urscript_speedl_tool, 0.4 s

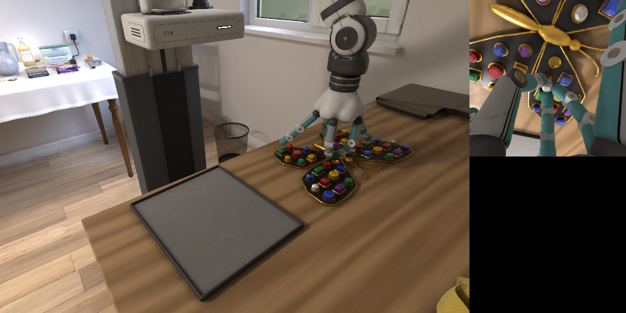R 224 334 577, -1 100 -1, 11 -1 -99, 12, tips 0 -15 146, 107 -35 135, 8 11 147, -9 11 147, -110 -35 132. Camera 385, -1 52 86, 100 2 0

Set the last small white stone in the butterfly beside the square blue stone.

speedl(in_tool([0.044, -0.021, 0.025, 0.00, 0.00, 0.00]), a=5)
rq_move(240)
set_thumb([0.000, 0.000, 0.000])
set_index([0.000, 0.000, 0.000])
set_middle([0.000, 0.000, 0.000])
set_ring([0.000, 0.000, 0.000])
set_little([0.000, 0.000, 0.000])
